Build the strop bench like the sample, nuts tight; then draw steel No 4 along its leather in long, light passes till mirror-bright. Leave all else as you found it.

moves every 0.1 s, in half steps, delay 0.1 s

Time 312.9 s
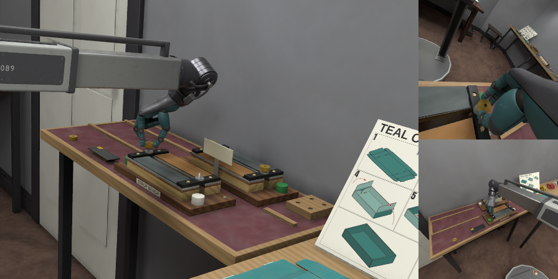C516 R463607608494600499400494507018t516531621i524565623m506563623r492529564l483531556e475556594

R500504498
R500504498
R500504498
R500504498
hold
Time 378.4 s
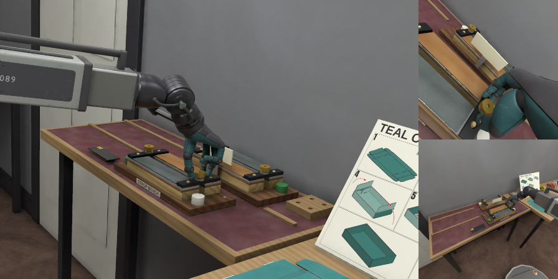C516 R497610563499600498554502584031t515525622i524571623m506570623r491531578l482533569e465556529

R504498499502386499500l500500501
R504498499502386500500
R505498497501388502500
R505500497501388502500
R504500499500386500500
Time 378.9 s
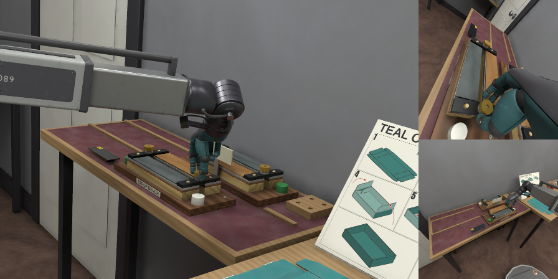C516 R497609563500600500454500589031t515525622i524571623m506570623r491531578l482533569e492557534

R504500499500386500500
R502500500500408502500t500503500i500497500m501498500l501500501
R502500500500450502500t500505500i500495500m501496500
R502500500500504500500i500495500m500496500
R500500498500562500500t500504500i500495500m500496500l500500501
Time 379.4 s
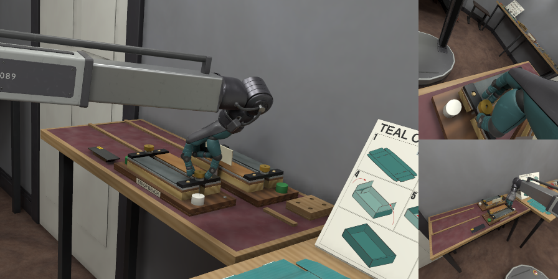C516 R498609563500600500407500536025t515528622i524567623m507567623r491531578l482532570e502557546

R500500498500598500500t500499500i500496500m500496500
R500500498500610500500t501506498m500498499r500500499
R500500500500612500500t502513496i499495499m500495498r501499496l501499497
R500500500500614498500t503519493i499493498m499493497l502499496
R500500500500614498500t502517494m499492497r500499496
